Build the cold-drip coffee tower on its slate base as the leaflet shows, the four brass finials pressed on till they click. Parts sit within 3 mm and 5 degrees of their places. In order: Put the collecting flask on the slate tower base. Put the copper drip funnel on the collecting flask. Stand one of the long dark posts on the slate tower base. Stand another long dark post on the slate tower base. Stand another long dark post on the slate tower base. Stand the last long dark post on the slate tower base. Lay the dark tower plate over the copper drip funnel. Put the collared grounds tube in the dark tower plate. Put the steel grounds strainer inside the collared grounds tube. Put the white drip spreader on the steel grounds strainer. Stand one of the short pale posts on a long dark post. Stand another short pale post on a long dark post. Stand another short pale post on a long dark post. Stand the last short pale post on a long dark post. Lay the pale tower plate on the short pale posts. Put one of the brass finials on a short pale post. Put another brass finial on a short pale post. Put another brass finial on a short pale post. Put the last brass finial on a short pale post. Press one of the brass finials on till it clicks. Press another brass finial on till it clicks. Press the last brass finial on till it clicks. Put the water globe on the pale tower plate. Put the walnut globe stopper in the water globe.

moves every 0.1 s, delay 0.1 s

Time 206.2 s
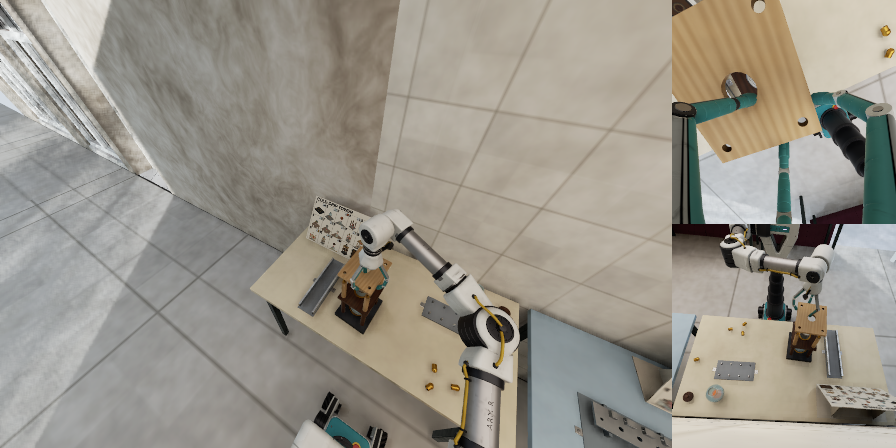C545 R531694359501600500505500400075t500456699i538522699m462522699e591639297

R498516500
R499510500
R499504499
hold
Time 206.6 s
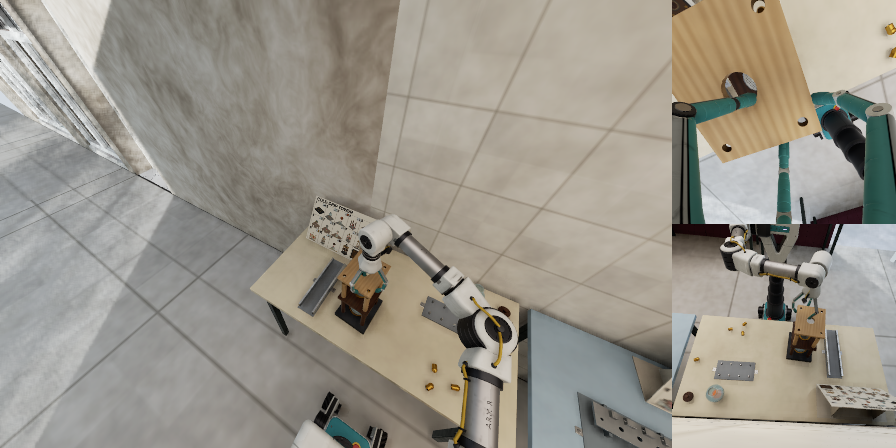C546 R531698359501600500505500400075t500456699i538522699m462522699e592641297

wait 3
R499500499501499501500
R499501499
R499503499
R498504500
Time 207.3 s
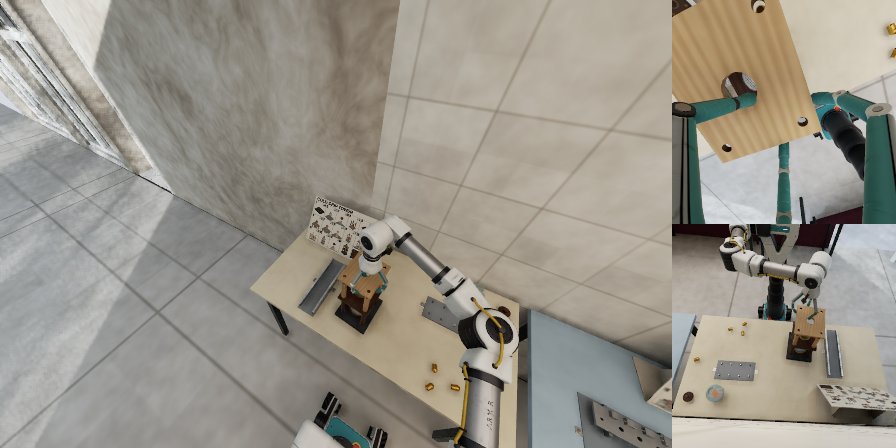C546 R531699359500600500505500400075t500456699i538522699m462522699e593642296

R497505500
R498505499
R498505499
R499505499
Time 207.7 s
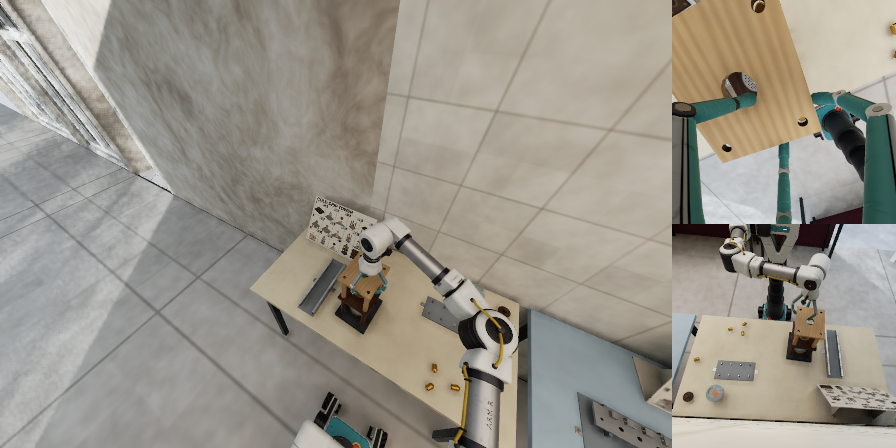C546 R531701359500600501506501400075t500456699i538522699m462522699e593643296

R498506499
R498506499
R498505499
R498505499
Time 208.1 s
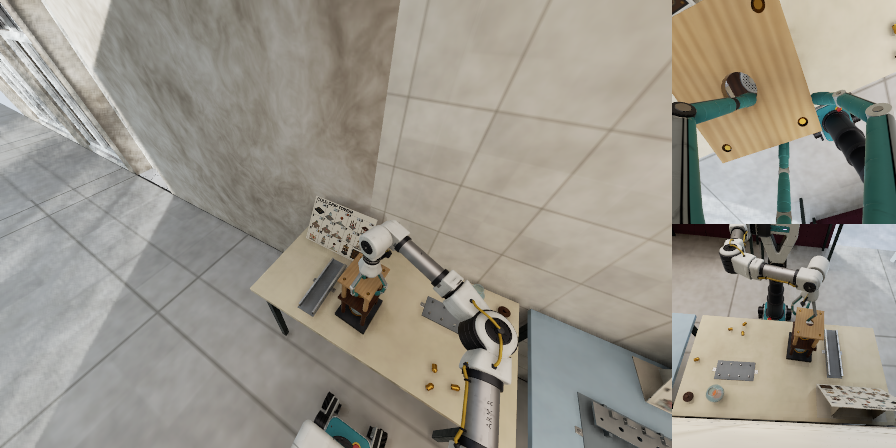C546 R531704359500600500506500400075t500456699i538522699m462522699e593645296

R498505500
R499505500
R499505500
R499505499
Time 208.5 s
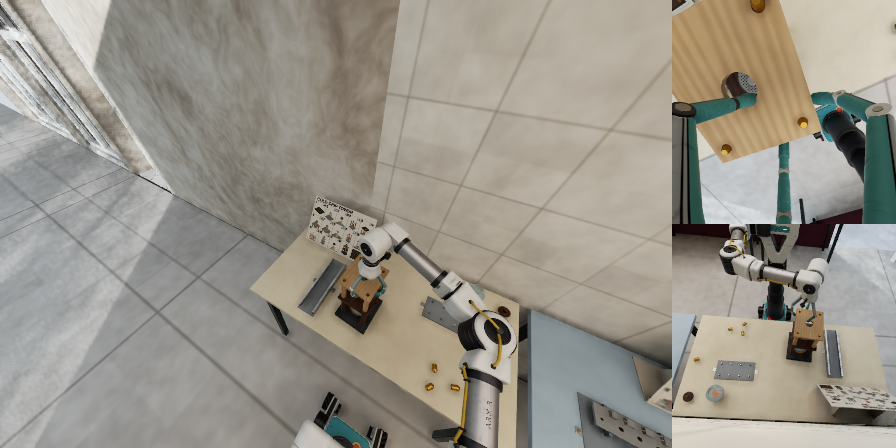C546 R531706359500600500506500400075t500456699i538522699m462522699e594646296

hold
R499498500
hold
hold
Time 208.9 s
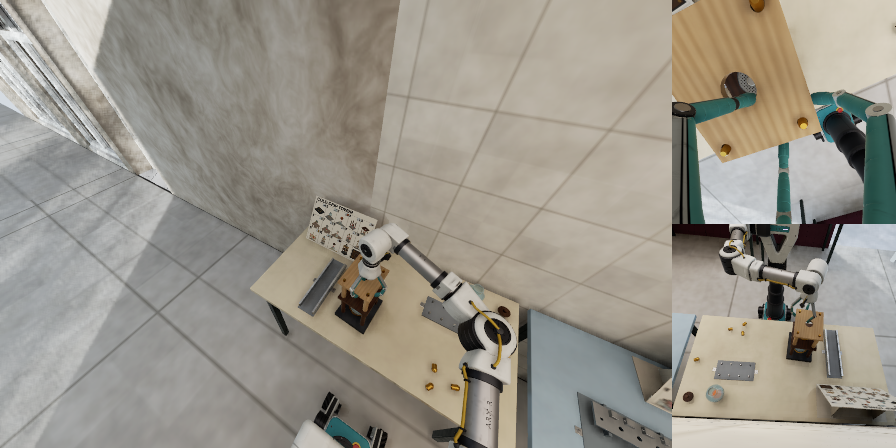C545 R531707359500600501506501400075t500456699i538521699m462521699e594646297

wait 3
Rt500523496i474480494m524481494
R498500499t500511499i488490498m512491498
Rt500499500i500500501m500500501
Ri501501500m499501500
R499500500t500499500i501501500m499501500
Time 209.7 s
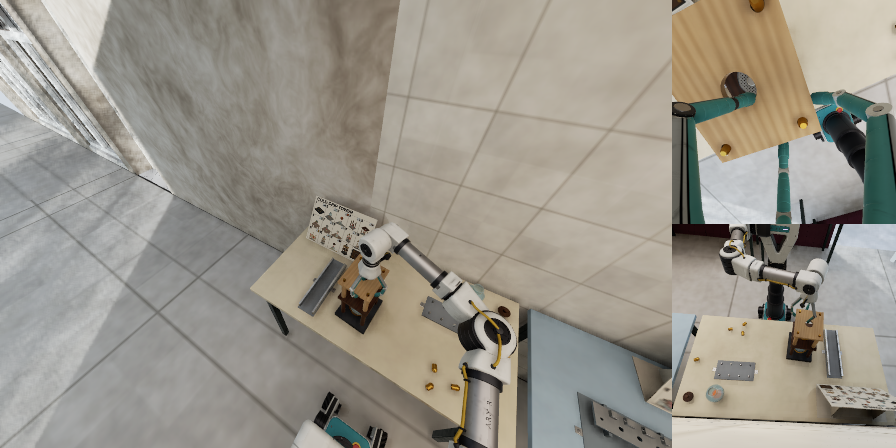C545 R531707359500600501506501400078t500454699i539522700m461522700e594646297

R499499500t500499500i501501500m498501500
R499496500t500497500i502501500m497501500
R498485500499500500500t500492500i507504500m492504500
R500473498498502501500t500494500m494504500
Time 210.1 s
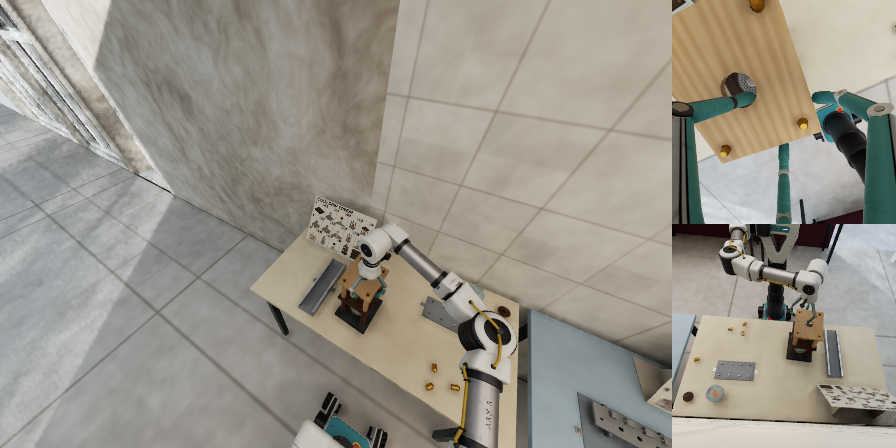C545 R531706359500600501506501400083t500451699i541523699m458523700e594645297

R507466492495508503500i504503500
R518467482492513505500e515487490
R532484472490517506500e532493480
R542502463489518506500e545504472
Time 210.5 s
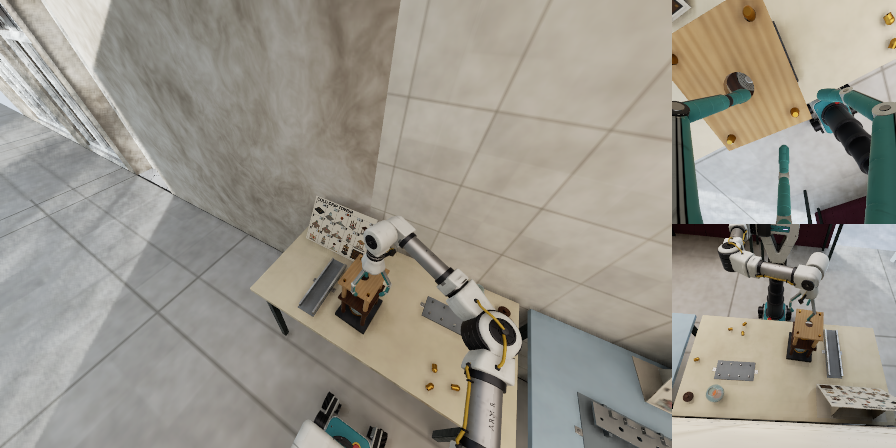C546 R535696356496600495496494400095t500446699i546527699m453527700e599641293

R546518457489517506500
R547524456489516506500
R547526456489515506500
R546527456489515506500
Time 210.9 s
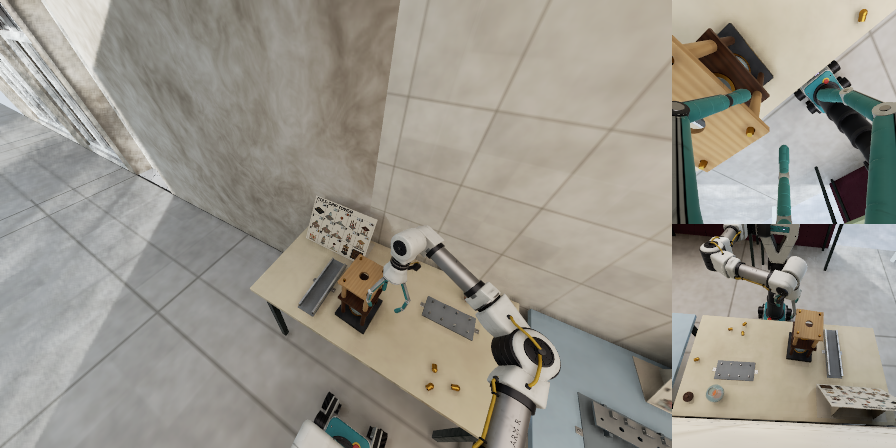C545 R550701341486598484476481405095t500446699i546527699m453527700e616647281

R546527456489515506500
R546527456490515506500
R546527456490515506500
R545528455490515506500
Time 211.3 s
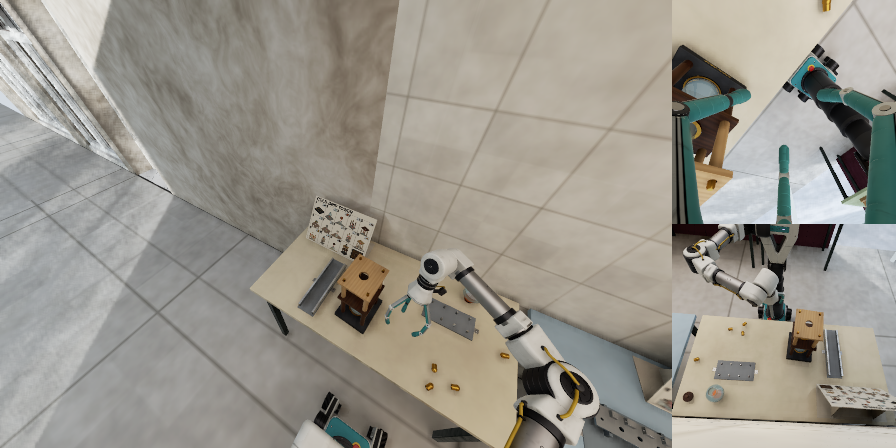C545 R566711325475594477462468413095t500446699i546527699m453527700e630657264

R545529456489516506500
R545531457489516506500
R544534458489516506500
R543537459489516506500
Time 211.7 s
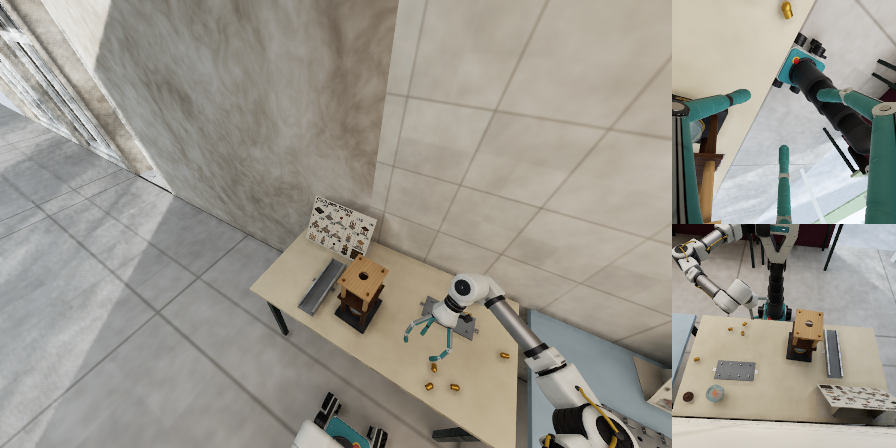C545 R581722311463588471449455427095t500446699i546527699m453527700e639665246

R541541461489517506500
R538545464489517506500
R531552470489517506500e504521467
R523559477489517506500e500523478
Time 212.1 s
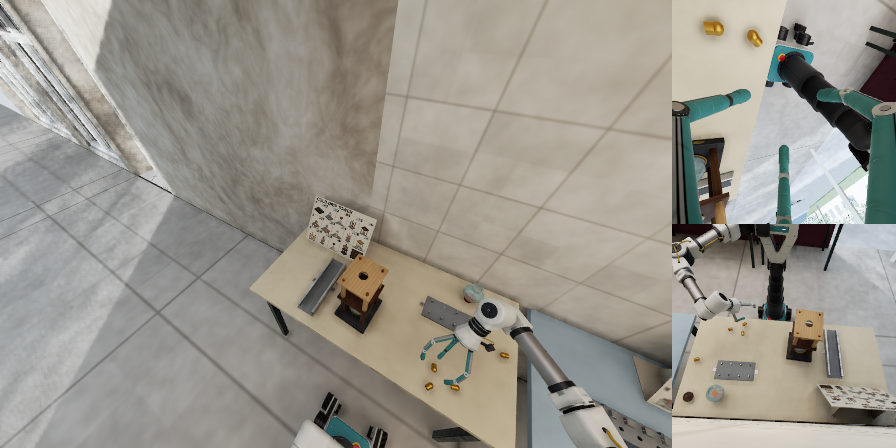C545 R595736298450581469440442445095t500446699i546527699m453527700e643672231

R514564486489516506500
R507565493490515505500
R501557498493512504500
R499545499495509502500
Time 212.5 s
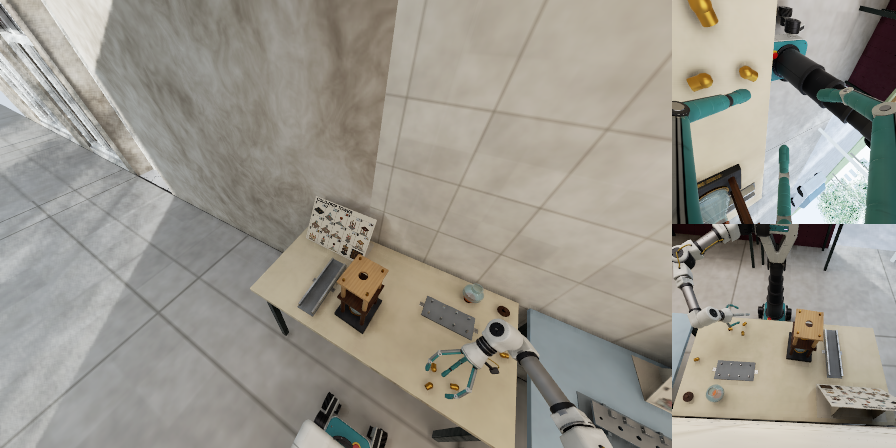C545 R599758293438572469437431465095t500446699i546527699m453527700e641683230

R499527499
hold
hold
hold
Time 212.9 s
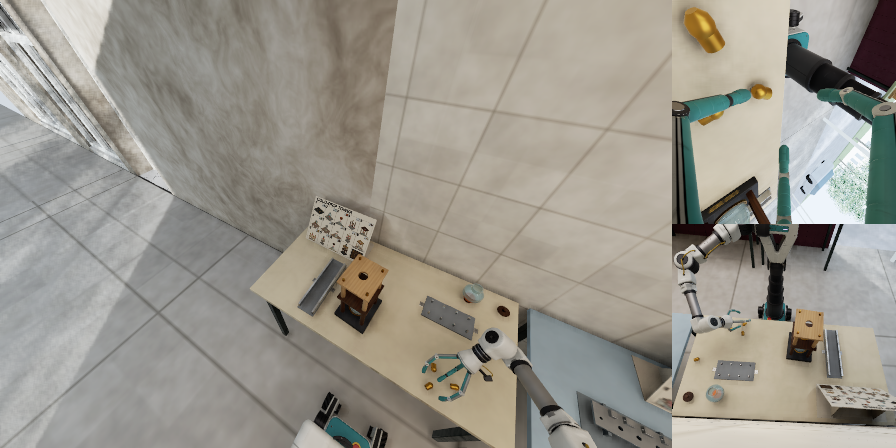C545 R599768293435571471436429471095t500446699i546527699m453527700e640686230

hold
Rt500512500i489493500m512493500
Rt500510501
Rt500515499i489494500m511493500
Rt500515498i491495500m510494500
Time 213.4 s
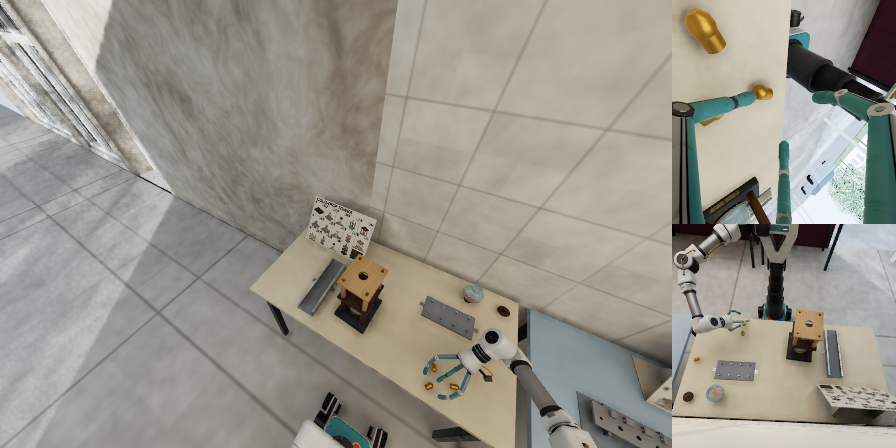C545 R599768293436571471435429471072t500456700i537521699m464521700e640686230

Rt500515498i491495500m509495500
Rt500515497i491495500m509495500
Rt500514497i493496500m506497500
Rt500514496
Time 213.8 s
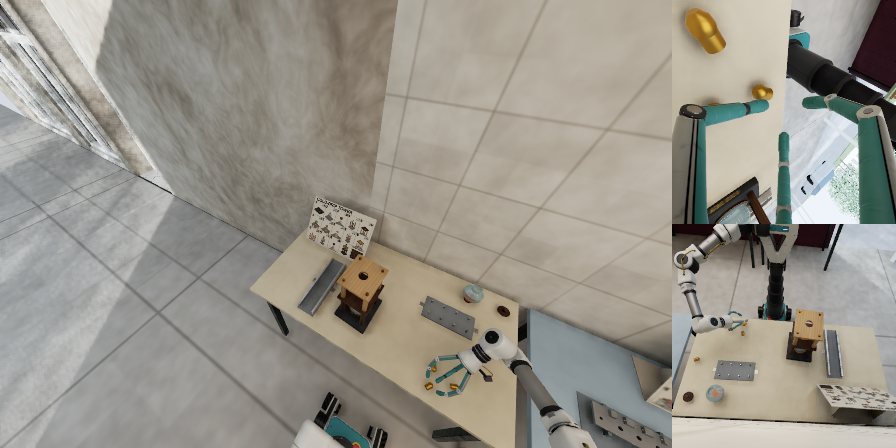C545 R599768293436571471435429471043t500477696i526515700m474515700e640686230

Rt500514496
Rt500514495
Rt500513495
Rt500513494
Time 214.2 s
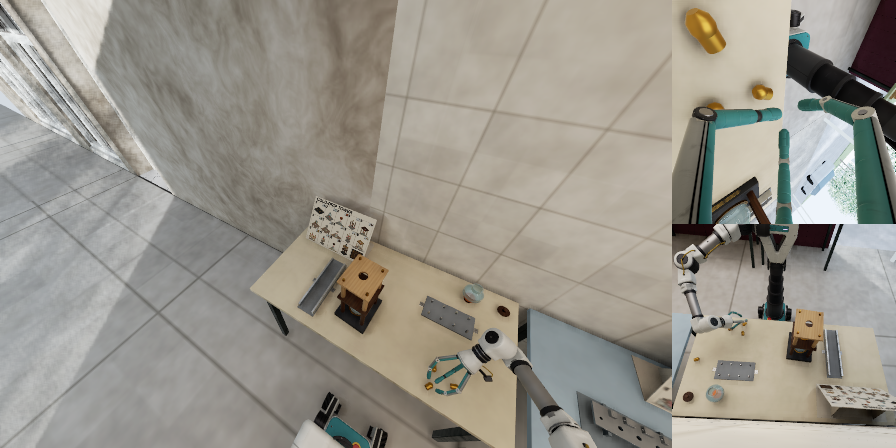C545 R599768293436571471435429471026t500495690i523513699m477514700e640686230

Rt500513494
R498500500t500513493
R498508500500502500500t500512493
R498517500500503500500t500512492
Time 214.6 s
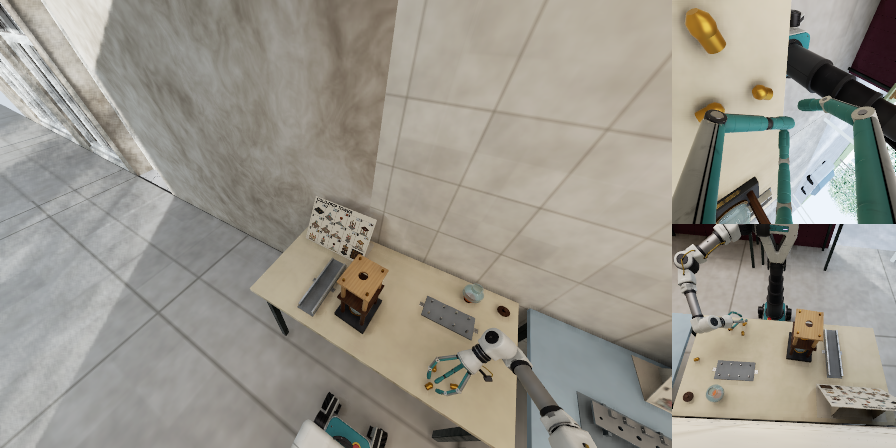C545 R599768293436571471435429471032t500513682i523513699m477514700e640686230

R498527500t500511492
R498532500t500511492
R498532500t500509494
R499527500t500508495
